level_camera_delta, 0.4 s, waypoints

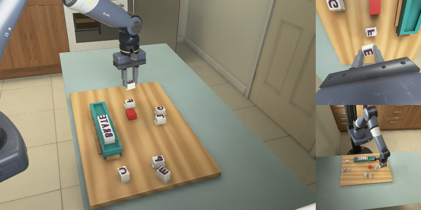R -82 518 922, 0 100 1, -85 1 -53, 31. Base. Camera 623, 3 56 83, 100 -5 0

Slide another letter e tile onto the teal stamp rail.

R484500358499512500491 B500500500
